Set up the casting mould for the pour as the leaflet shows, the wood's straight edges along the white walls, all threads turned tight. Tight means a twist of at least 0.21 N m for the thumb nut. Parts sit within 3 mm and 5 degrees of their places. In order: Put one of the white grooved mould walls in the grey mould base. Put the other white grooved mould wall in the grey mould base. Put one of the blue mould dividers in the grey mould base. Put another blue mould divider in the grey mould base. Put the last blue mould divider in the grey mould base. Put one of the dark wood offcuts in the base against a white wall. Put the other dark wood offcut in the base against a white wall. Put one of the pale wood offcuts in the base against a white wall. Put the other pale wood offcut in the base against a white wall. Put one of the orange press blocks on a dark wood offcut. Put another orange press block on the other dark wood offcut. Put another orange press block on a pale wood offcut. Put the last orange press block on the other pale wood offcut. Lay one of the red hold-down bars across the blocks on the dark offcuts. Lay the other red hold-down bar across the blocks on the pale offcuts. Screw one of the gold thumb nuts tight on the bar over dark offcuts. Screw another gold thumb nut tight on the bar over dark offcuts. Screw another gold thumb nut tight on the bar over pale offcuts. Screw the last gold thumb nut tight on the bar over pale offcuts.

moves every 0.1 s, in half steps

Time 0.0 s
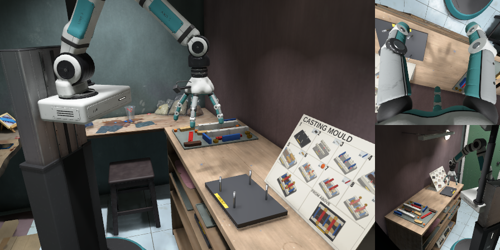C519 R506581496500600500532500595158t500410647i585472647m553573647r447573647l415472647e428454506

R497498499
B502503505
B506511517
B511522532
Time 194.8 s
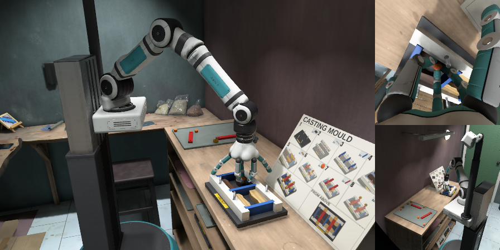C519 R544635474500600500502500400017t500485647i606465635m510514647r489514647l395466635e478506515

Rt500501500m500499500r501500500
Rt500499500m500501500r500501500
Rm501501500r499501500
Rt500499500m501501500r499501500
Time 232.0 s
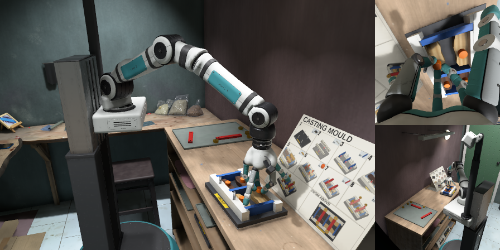C519 R553630449500600500439500580017t500484647i605465636m509512647r490514647l394466636e480520504

R496502501
R496508501
R498516501
R498518501
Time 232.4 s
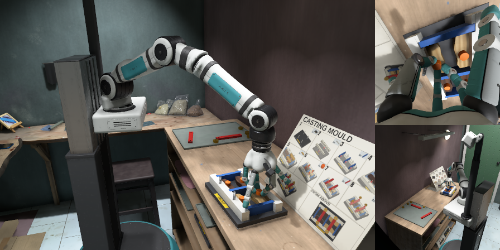C519 R553632449500600500439500580017t500484647i605465636m509512647r490514647l394466636e481521504

R498518501
R498510501
hold
hold
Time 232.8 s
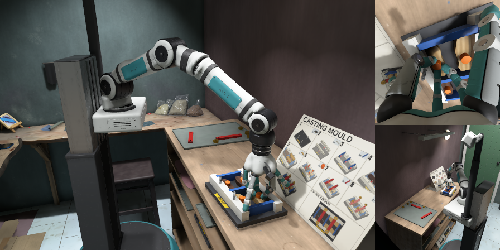C519 R553635449500600500439500580017t500484647i606465635m509512647r490514647l394466636e481523503

Rt500502499m499499499r501499499l498499498
Rt500501500m500499500r500499500l499500499
Rt500499500m500501500r500501500l499500500
Rm500501500
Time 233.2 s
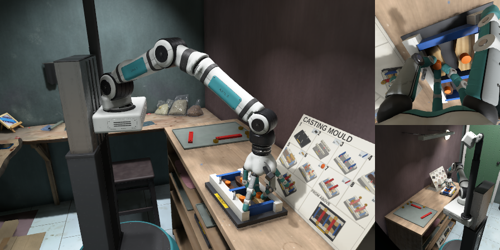C519 R553635449500600500439500580018t500483647i606465635m510513647r490514647l396467637e481523503

Rt500499500m501501500r499501500
Rt500499500m501501500r499501500l499500500
Rt500498500m501501500r499501500
hold
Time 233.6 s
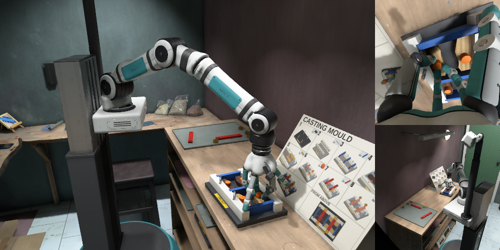C519 R553635449500600500439500580022t500481647i606465635m511514647r489515647l394466636e481523503

Rt500499500
Rl499499499
R497492503
R497464503
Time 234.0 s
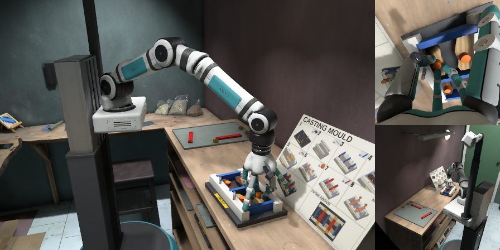C519 R553634449500600500439500580023t500480647i606465635m511515647r489516647l395466637e481522503

R494436513i502499498m501502500l496499497
R478438552500504500500t500496500i505499496m503505500r498503500l494498495
R464456596500510500500t500494500i506498495m504506500r496505500
R461472618500532500500l495498496
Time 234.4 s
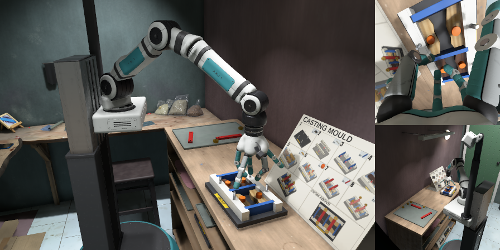C519 R548622464501600500445500583031t500476647i611464631m514519647r486519647l390465632e476508511

R463484623501554502500i503499498r498503500
R468492624501570502500
R474496624500578500500l498499497
R478498618502580499500i501500499
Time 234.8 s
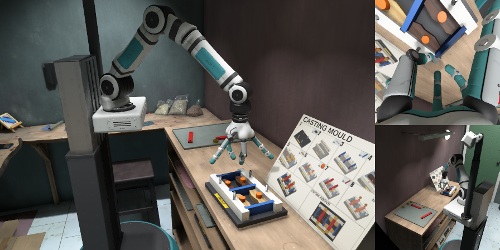C519 R542621491500600499496501600035t500474647i612464630m515521647r485521647l390464632e471495524

R483500612502580499500l497499497
R487500607503582501500
R488502604503582501500i502499498
R491504601502580499500
